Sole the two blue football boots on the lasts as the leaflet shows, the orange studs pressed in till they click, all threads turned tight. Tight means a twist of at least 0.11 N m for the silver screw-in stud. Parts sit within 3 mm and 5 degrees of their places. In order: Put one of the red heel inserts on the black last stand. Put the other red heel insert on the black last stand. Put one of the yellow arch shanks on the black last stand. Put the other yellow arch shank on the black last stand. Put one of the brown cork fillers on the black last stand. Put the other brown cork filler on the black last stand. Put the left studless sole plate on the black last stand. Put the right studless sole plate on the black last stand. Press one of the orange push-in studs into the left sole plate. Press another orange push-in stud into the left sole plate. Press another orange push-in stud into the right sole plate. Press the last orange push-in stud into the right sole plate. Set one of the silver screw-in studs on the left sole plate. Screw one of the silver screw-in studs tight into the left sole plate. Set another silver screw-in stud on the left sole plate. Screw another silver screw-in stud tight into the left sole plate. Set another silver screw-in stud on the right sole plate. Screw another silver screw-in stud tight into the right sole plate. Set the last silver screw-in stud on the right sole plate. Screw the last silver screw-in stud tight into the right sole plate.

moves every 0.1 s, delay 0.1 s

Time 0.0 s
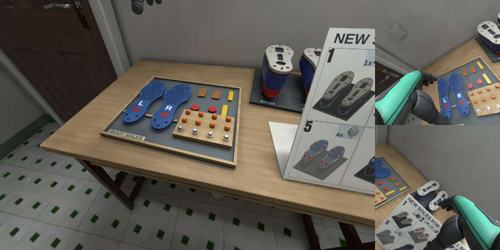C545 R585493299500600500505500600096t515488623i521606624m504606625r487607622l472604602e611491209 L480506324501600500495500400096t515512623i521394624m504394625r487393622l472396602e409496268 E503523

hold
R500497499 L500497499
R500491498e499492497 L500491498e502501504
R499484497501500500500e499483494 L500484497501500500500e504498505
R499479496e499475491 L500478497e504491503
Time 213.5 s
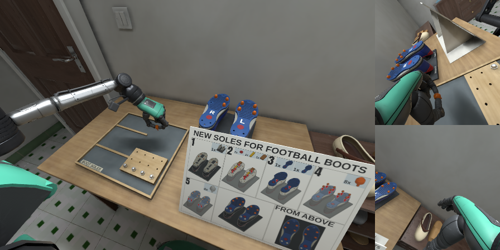C545 R613503299500600500535500594096t515488623i521606624m504606625r487607622l472604602e604488199 L462611356500600499401500515004t517467606i518441608m506455564r490457557l479459552e394550294 E520539

L521490511501482500500
L521490512501482500500
L519491511500481499500
L518492510500481499500e503495504
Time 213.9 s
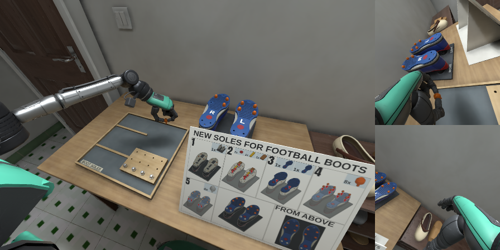C545 R613503299500600500535500594096t515488623i521606624m504606625r487607622l472604602e604488199 L471606361500600500401500488004t517467606i518441608m506455563r490457556l478458551e396550296 E520539

L520491511501481500500
L523489513501481500500
L525488514500481500500
L525488515500481500500
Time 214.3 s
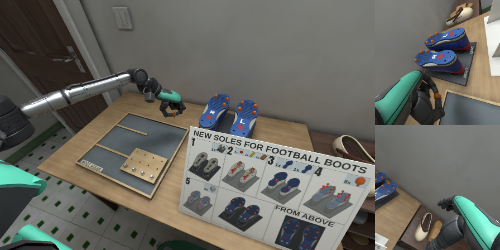C545 R613503299500600500535500594096t515488623i521606624m504606625r487607622l472604602e604488199 L480603366500600500408500460004t517467606i518441608m506455563r490457556l478458551e399548299 E520539

L524490514500481500500
L523491513501481500500
L523492513501481500500
L523493513500482500500
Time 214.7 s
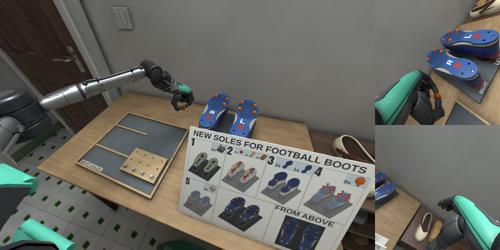C545 R613503299500600500535500594096t515488623i521606624m504606625r487607622l472604602e604488199 L491598372500600500423500437004t517467606i518441608m506455563r490457556l478458551e406548304 E520539

L522494513500482500500
L520496512501481500500e523496512
L520497512501481501500
L520499512501481501500
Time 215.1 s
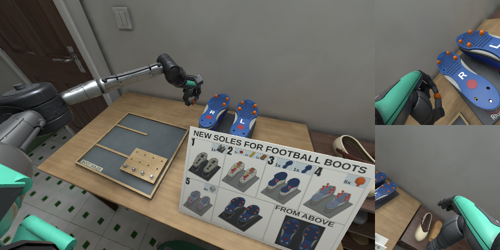C545 R613503299500600500535500594096t515488623i521606624m504606625r487607622l472604602e604488199 L500596378501600500443500418004t517467606i518441608m506455563r490457556l478458551e415547309 E520539

L521500512501481500500
L521500512500481500500
L522499512500481500500
L522500512500481500500
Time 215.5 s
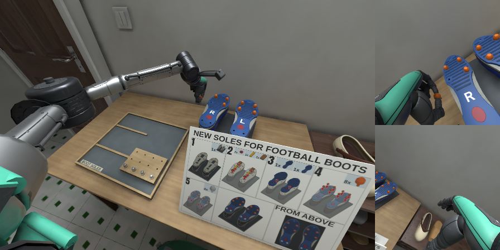C545 R613503299500600500535500594096t515488623i521606624m504606625r487607622l472604602e604488199 L509596383500600500468500405004t517467606i518441608m506455563r490457556l478458551e428547314 E520539

L519502511501482500500
L517505510501483501500
L515510509500486501500i502508495
L513514507500491500500
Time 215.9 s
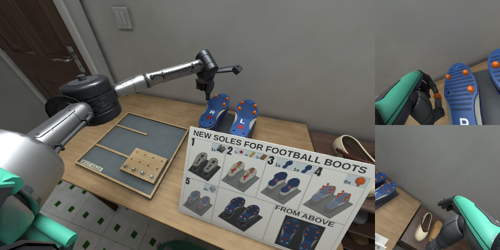C545 R613503299500600500535500594096t515488623i521606624m504606625r487607622l472604602e604488199 L517597388500600500495500400004t517467606i518441608m506455563r490457556l478458551e444548315 E520539

L507511504501496500500
L502504501
hold
hold
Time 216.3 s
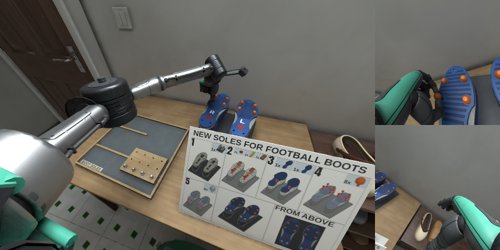C545 R613503299500600500535500594096t515488623i521606624m504606625r487607622l472604602e604488199 L521601390500600500503500400004t517467606i519441608m506455563r490457556l478458551e451549315 E520539

L499502500
L500505500
L500505500
L500504500
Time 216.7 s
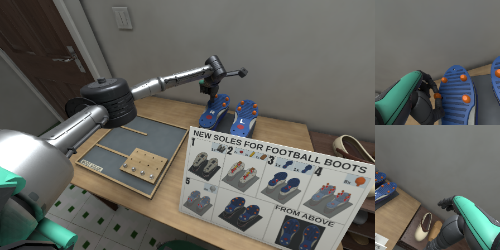C545 R613503299500600500535500594096t515488623i521606624m504606625r487607622l472604602e604488199 L521602390500600500503500400004t517467606i519441608m506455563r490457556l478458551e452549315 E520539

hold
hold
hold
hold
L500502500
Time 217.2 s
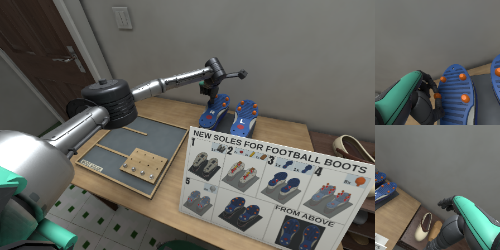C545 R613503299500600500535500594096t515488623i521606624m504606625r487607622l472604602e604488199 L521603390500600500503500400004t517467606i519441608m506455563r490457556l478458551e452550315 E520539

L500504500
L500504499
L500504499
hold
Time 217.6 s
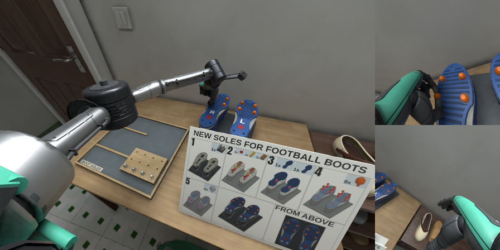C545 R613503299500600500535500594096t515488623i521606624m504606625r487607622l472604602e604488199 L521604390500600500503500400004t517467606i519441608m506455563r490457556l478458551e452551314 E520539

L500501500
hold
hold
L500501500t501494497i501510494
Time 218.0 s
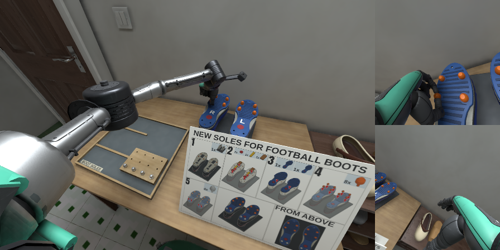C545 R613503299500600500535500594096t515488623i521606624m504606625r487607622l472604602e604488199 L521605390500600500503500400004t517467606i519441608m506455563r490457556l478458551e452551314 E520539

L500503500t502487494i503515490m500501501r500501501l500501501
L499505500t503481490i504520486e500499500
L499506500t502485493i504517489m500501500r499500500e500499500
L499509500t502484492m500499499
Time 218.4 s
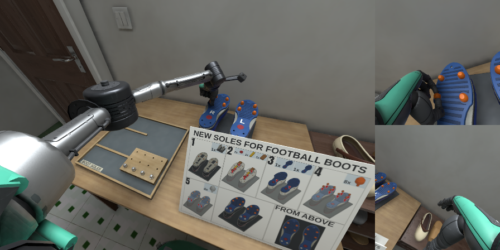C545 R613503299500600500535500594096t515488623i521606624m504606625r487607622l472604602e604489199 L521606391500600500503500400004t517467606i518441608m506456564r490458557l478459552e452551315 E520539

L500511500t502482491i504519487l500499499
L499512500t503480490i505521486
L500513500
L500513499
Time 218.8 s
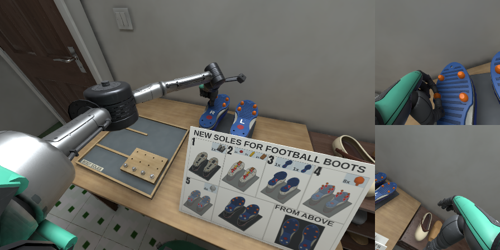C545 R613503299500600500535500594096t515488623i521606624m504606625r487607622l472604602e604489200 L521606391501600501503501400005t517467606i518441607m506455563r489457556l478458551e453551315 E520539

Lt502481489i504519488
L500509500t503483491i504518490
L500505500t502484492i503517491
L500501500t502485492i503516491
L500498499i503515491
L500497499t501486493i502514492
